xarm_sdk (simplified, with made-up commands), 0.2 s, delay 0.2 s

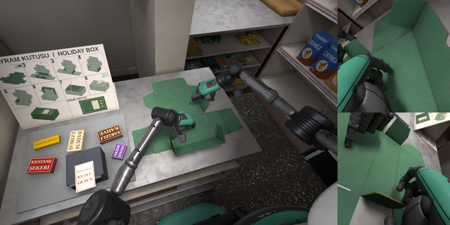R 614 -151 29, 6 4 -100, 16 99 5, 31, tips 16 15 107, 16 78 108, 6 44 74, -10 40 66, -21 39 60. L 483 -10 13, 1 -2 -100, -25 97 -3, 71, tips 15 14 121, 16 -99 125, 6 -44 75, -10 -40 66, -22 -40 60. Base. Camera 148 205 696, 54 -21 -81, -29 -95 5
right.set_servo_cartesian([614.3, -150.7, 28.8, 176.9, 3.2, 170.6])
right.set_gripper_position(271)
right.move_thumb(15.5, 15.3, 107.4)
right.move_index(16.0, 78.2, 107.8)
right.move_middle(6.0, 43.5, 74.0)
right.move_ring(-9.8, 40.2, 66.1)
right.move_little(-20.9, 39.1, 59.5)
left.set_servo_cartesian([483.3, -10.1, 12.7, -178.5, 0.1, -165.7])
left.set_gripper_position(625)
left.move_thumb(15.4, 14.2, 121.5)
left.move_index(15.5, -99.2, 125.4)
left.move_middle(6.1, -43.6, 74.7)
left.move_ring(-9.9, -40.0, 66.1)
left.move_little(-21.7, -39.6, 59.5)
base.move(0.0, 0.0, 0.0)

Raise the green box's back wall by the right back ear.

right.set_servo_cartesian([618.1, -152.7, 25.6, 177.6, 4.1, 170.8])
right.set_gripper_position(266)
right.move_thumb(15.6, 15.8, 107.4)
right.move_index(16.3, 78.8, 107.5)
right.move_middle(6.0, 43.5, 74.1)
right.move_little(-20.6, 39.2, 59.6)
left.set_servo_cartesian([481.7, -9.4, -3.8, -178.0, -0.4, -165.6])
left.set_gripper_position(493)
left.move_thumb(16.9, 7.2, 123.0)
left.move_index(15.7, -92.5, 126.8)
left.move_middle(5.3, -43.6, 74.0)
left.move_ring(-9.9, -40.0, 66.2)
left.move_little(-21.3, -39.8, 59.6)
base.move(0.0, -0.1, 0.0)
